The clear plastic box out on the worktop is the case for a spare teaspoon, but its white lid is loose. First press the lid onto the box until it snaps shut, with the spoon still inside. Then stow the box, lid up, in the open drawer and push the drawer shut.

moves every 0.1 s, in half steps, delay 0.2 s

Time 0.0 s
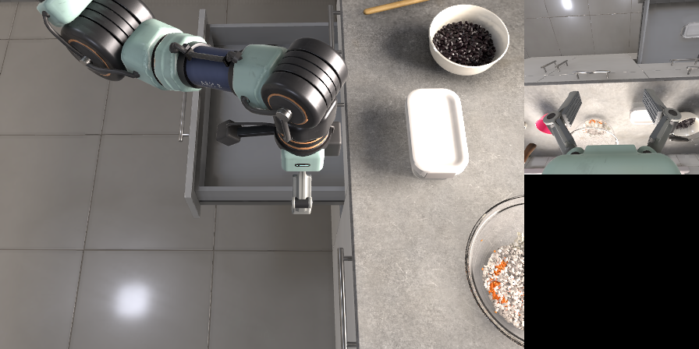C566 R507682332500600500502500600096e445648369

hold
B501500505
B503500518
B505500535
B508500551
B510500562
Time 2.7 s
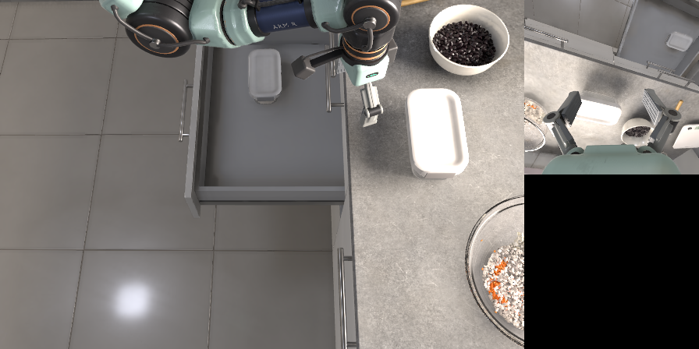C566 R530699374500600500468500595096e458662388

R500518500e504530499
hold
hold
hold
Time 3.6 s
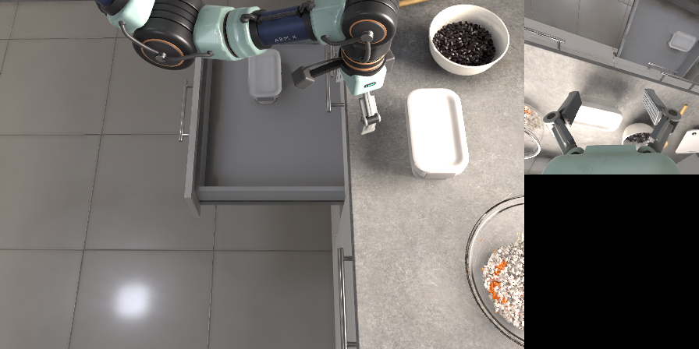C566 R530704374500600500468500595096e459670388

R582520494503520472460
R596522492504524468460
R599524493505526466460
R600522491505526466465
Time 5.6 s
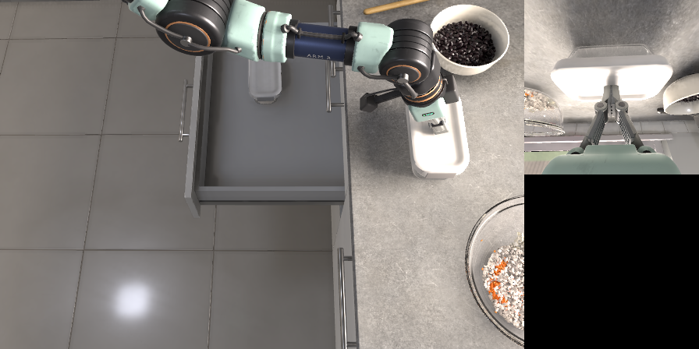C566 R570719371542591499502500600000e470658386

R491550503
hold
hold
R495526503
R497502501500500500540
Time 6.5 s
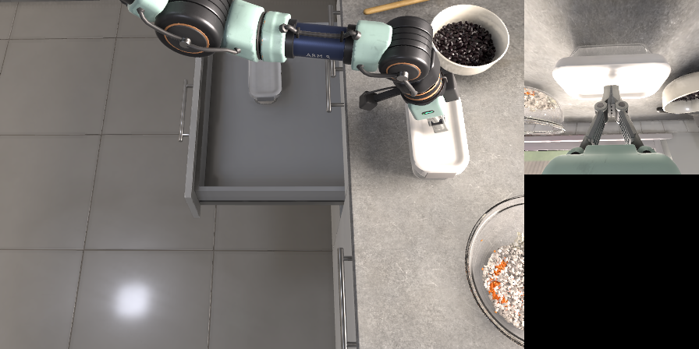C566 R569716371542591499502500600000e470659386

R500498500500500500540
R498500499500500500540
R500500500500500500540
R500500500500500500540
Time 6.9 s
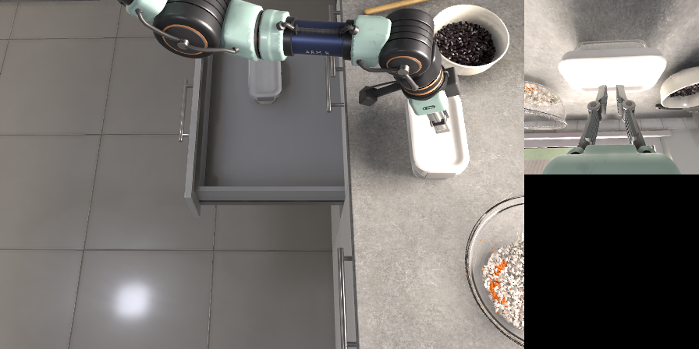C566 R569713371542591499502500600021e469660386

R500500500500500500540
R500502500500500500540
hold
hold
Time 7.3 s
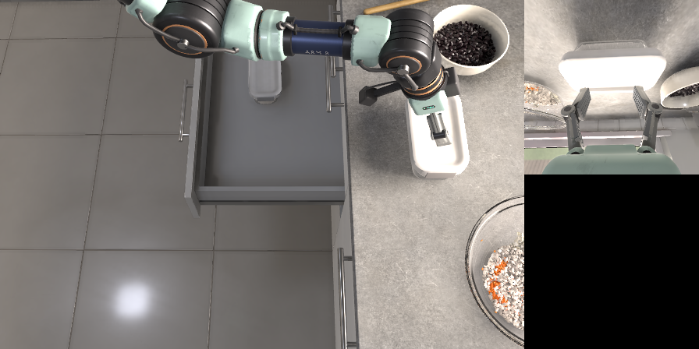C566 R568713371542591499502500600077e469660386

R502510501
R506522500
R510530501
R509534503
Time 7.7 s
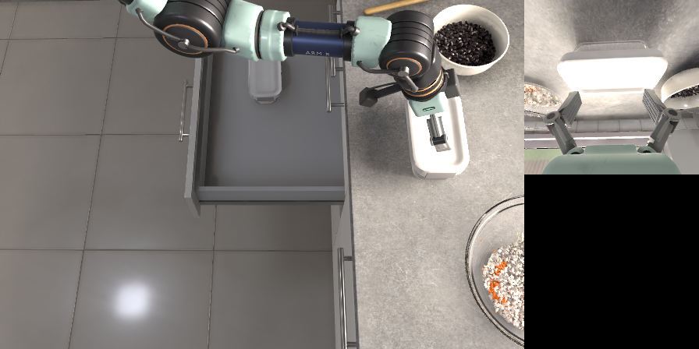C566 R569715371542591499502500600096e469659386

R509532503
R506528502500498500500
R501514503500490500500
R490510505500478500500
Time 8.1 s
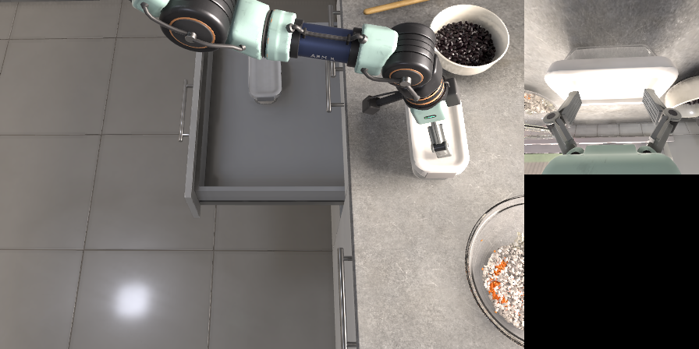C566 R571722371542591499502500600096e472656386

R482510509500466500500
R478510509500460500500
R475510511499456502500
R475510511499454502500
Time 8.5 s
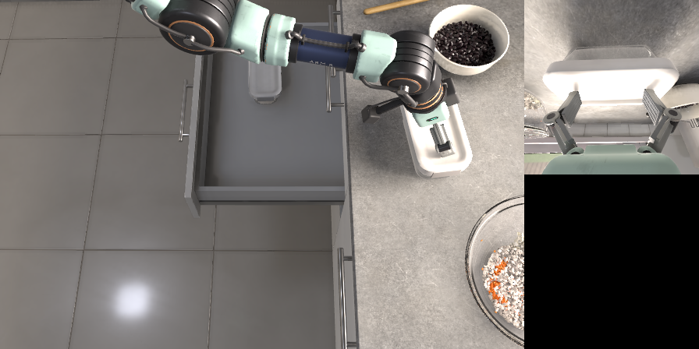C566 R570722372542590507484500599096e472656385

R475510511502454501500
R475510511502456501500
R475510513499454502500
R475510511499456502500
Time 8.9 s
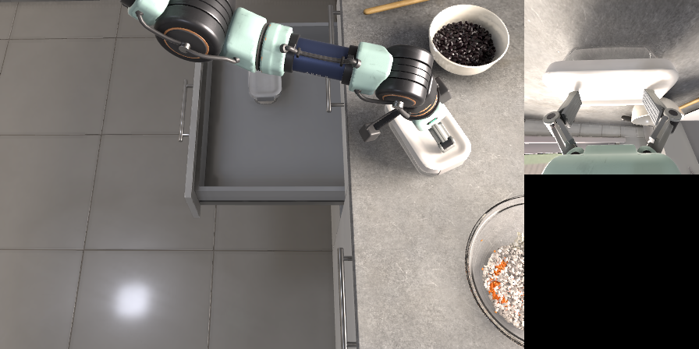C566 R566722374538590520453500588096e471657382

R478510509499462502500
R481506506499472502500
R487494506502484501500
R490480505502496501500
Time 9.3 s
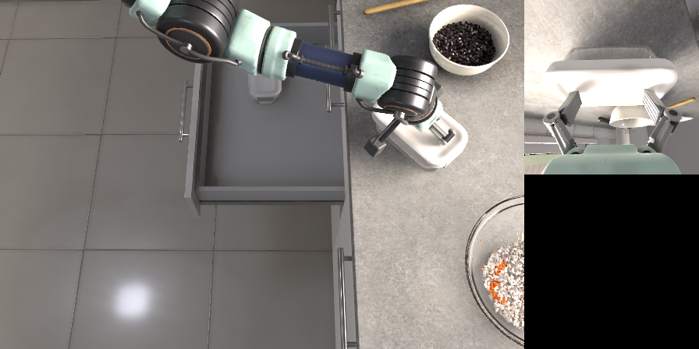C566 R563722376531591529430501572096e472654380

R490472511499518496500
R483476520499538489500
R471490530502552488500
R468496532503562484500
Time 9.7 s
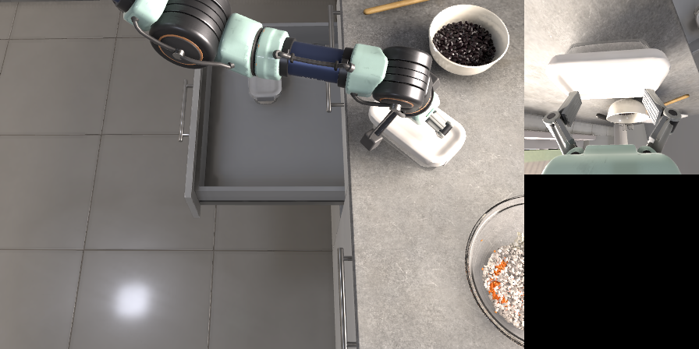C566 R560717378534590527434502575096e469659381

R468500533501564484500
R466500531501564484500
R469500530501564484500
R467502529501564484500
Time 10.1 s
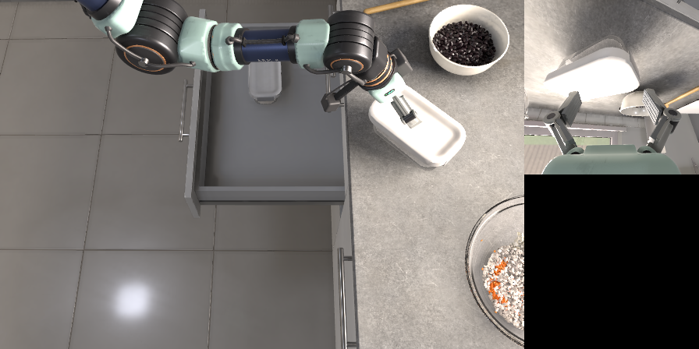C566 R553716384552585509474506596096e451676390

R468500532501564484500
R468500532501564484500
R466500531501564484500
R468506527499564483500
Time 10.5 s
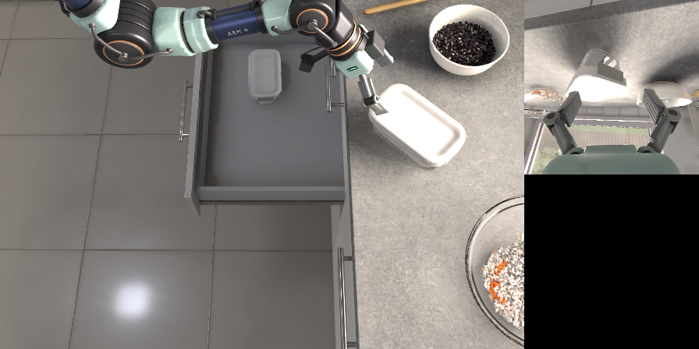C566 R547716390559579483521506598096e438683399

R483522513497558484500
R495540503494550485500
R504542493494536487500
R508534490496520492500
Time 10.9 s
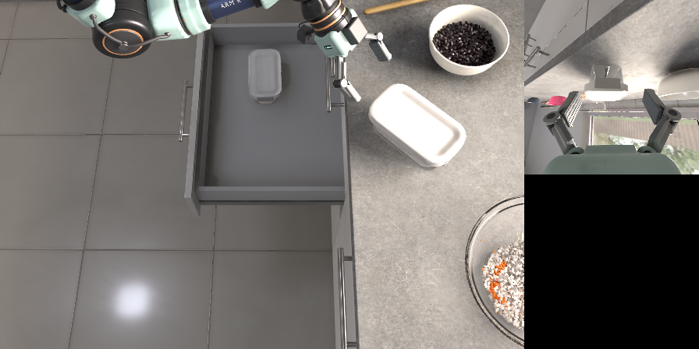C566 R541719395555571456561501579096e434684405

R504518493499508497500
hold
hold
R500500500500500500500
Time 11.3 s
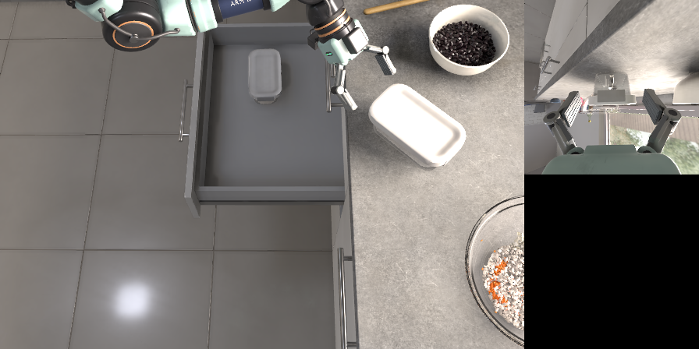C566 R542725393551567447572500570096e438682407

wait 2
R508512490
R517526480500498500500
R524534472500496500500
R527536471
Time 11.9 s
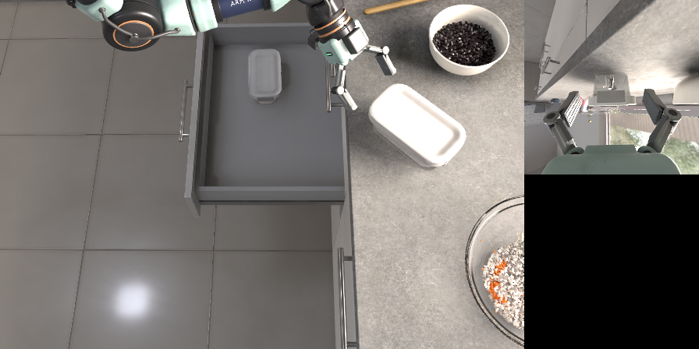C566 R543726393551567447572500570096e439682407

R525526475
R520514479
R516508482500498500500
R514506484
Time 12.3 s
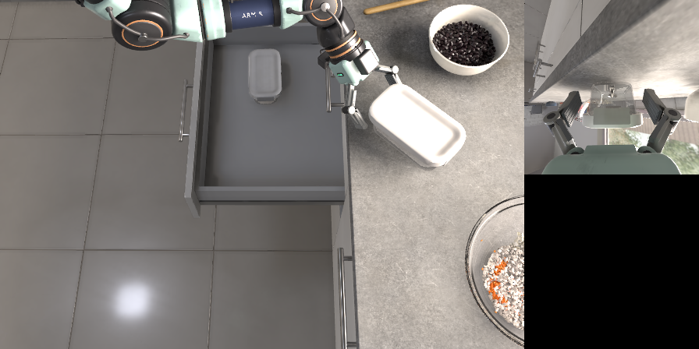C566 R548733387552567447571500571096e444680405

R509502491
R503500497
hold
R500500500500500500464
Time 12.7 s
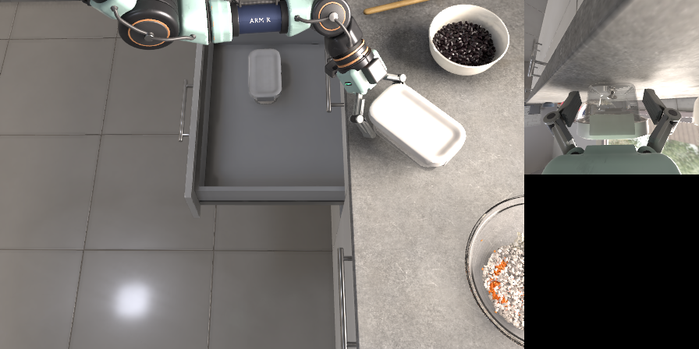C566 R551734384553567448570500571096e447678405

hold
hold
hold
hold
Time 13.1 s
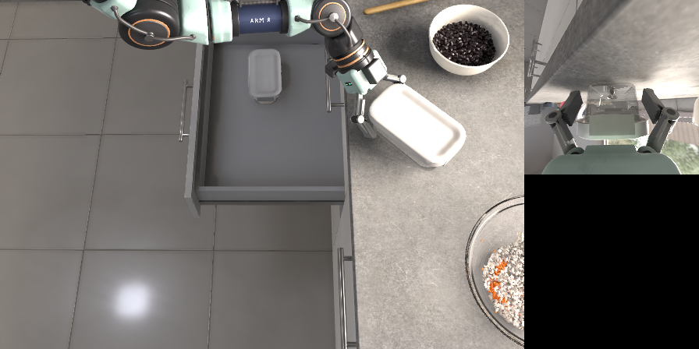C566 R551734384553567448570500571090e447678404

hold
R499492502
R497476503
R499462504
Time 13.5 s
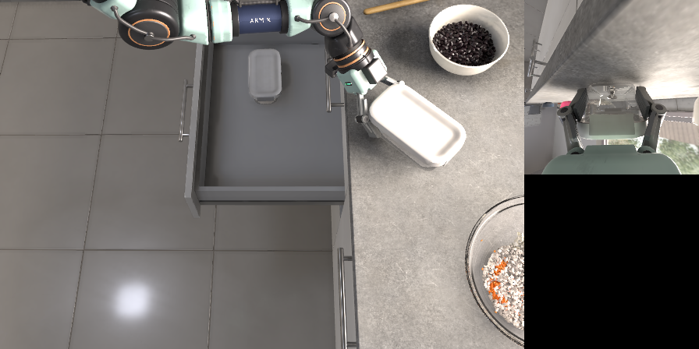C566 R551734384553567448570500571076e447678404

R499458504
R499466504
R497482501
hold
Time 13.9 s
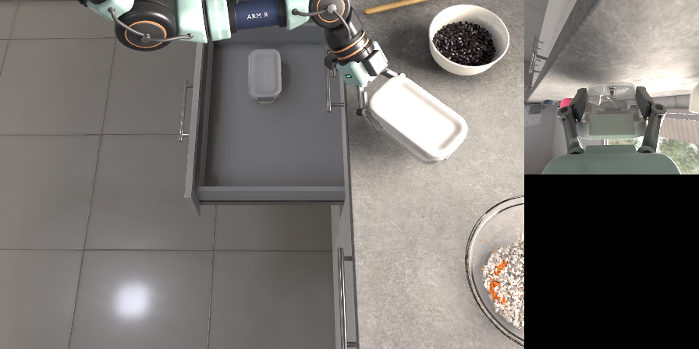C566 R551728385552568448570500571076e445679404

hold
R502500501
hold
hold
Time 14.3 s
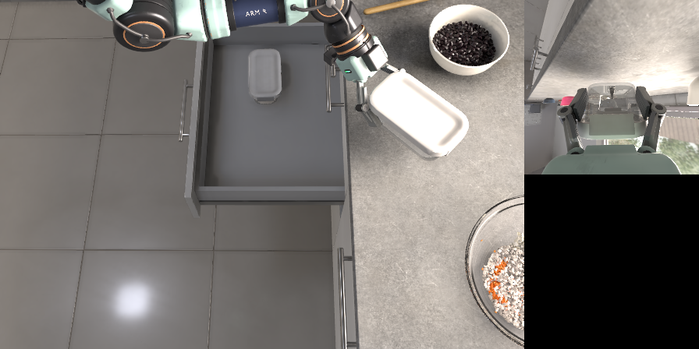C566 R550726385552567448570500571076e444680405

R490498511
R478496527
R460498550499502497500
R447496569
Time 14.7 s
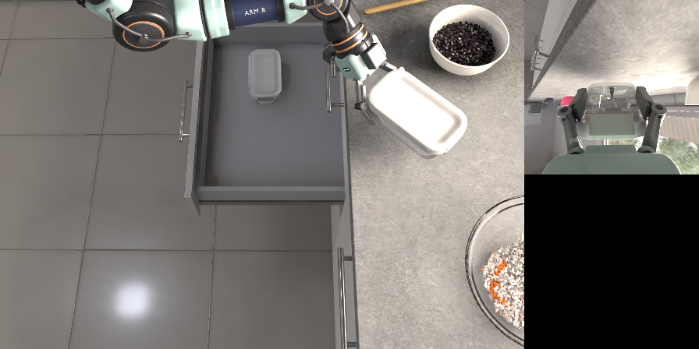C566 R549726386552567448570500571076e444680405

R440496579500502500500
R435494580
R432498576500502500500
R425500574
